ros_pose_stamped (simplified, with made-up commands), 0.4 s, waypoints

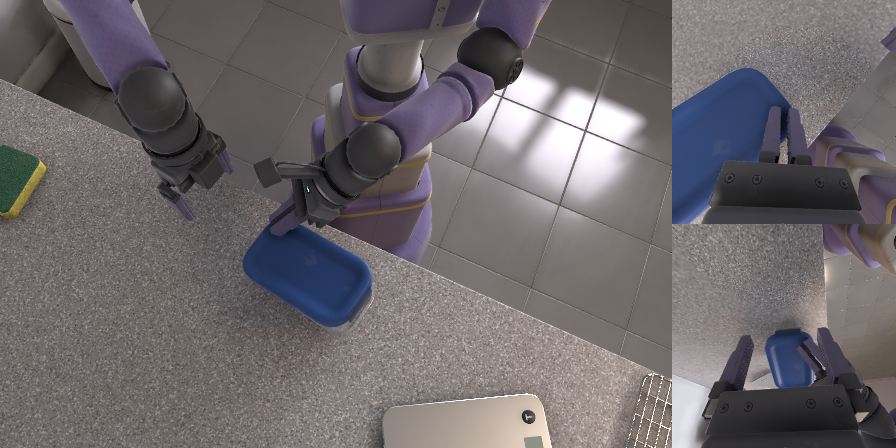R 285 -320 142, 12 13 -98, -72 69 0, 68. L 323 -232 88, 13 -67 -73, -99 -1 -17, 7. Camera 612 -234 839, -34 9 -93, 16 99 4
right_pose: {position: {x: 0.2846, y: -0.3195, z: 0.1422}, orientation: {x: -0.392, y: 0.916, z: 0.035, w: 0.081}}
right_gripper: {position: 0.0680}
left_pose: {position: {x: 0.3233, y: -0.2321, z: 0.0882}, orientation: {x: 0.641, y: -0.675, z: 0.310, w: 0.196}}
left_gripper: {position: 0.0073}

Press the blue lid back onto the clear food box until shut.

right_pose: {position: {x: 0.2845, y: -0.3195, z: 0.1421}, orientation: {x: -0.392, y: 0.916, z: 0.034, w: 0.081}}
left_pose: {position: {x: 0.3280, y: -0.2276, z: 0.0851}, orientation: {x: 0.641, y: -0.674, z: 0.311, w: 0.196}}
left_gripper: {position: 0.0000}
